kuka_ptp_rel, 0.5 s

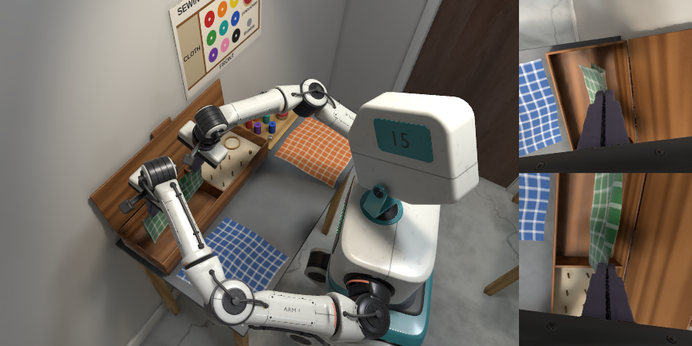R joints 119 2 -96 56 -82 94 -23, 589 -23 224, 33 -8 -94, 91 -22 34, 2. L joints 111 22 -85 61 92 -93 -64, 632 148 223, 33 -8 -94, 91 -23 34, 2. Torso joints 206. Base. Camera 202 528 1107, 19 -55 -81, -94 -34 1

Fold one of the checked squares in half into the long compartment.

R: PTP_REL {A1 -2.08, A2 -2.65, A3 -1.59, A4 -6.60, A5 -2.82, A6 -3.01, A7 -3.96}
R: GRIP(4.9)
L: PTP_REL {A1 -1.99, A2 -3.51, A3 0.19, A4 -8.07, A5 -2.20, A6 3.73, A7 -4.75}
L: GRIP(3.4)
